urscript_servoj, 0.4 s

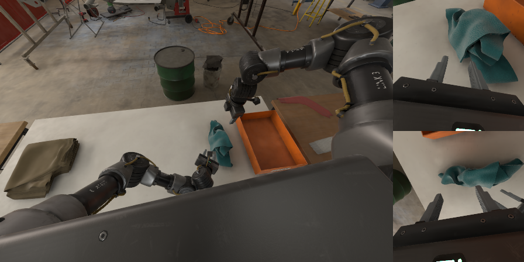R joints 97 39 -114 114 -67 -12 73, 503 -271 243, 17 0 -99, -99 0 -17, 70. L joints 42 -7 -128 86 59 -70 -145, 380 -146 80, 72 -39 -58, -59 -78 -21, 44. Torso joints 916. Base. Head -12 58. Camera 118 -15 777, 52 -11 -85, -21 -98 0
servoj([1.7001, 0.6738, -1.9975, 1.9890, -1.1696, -0.2098, 1.2775]) # right
rq_move(93) # right
servoj([0.7263, -0.1163, -2.2364, 1.5087, 1.0238, -1.2165, -2.5269]) # left
rq_move(152) # left
set_torso([0.916])
set_base([0.000, 0.000, 0.0000])
set_head([-0.2091, 1.0107])

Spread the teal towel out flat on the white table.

servoj([1.6999, 0.6742, -1.9975, 1.9880, -1.1692, -0.2094, 1.2763]) # right
servoj([0.6978, -0.1043, -2.1786, 1.4604, 0.9284, -1.1650, -2.4868]) # left
set_base([0.000, 0.000, -0.0002])
set_head([-0.2070, 1.0107])
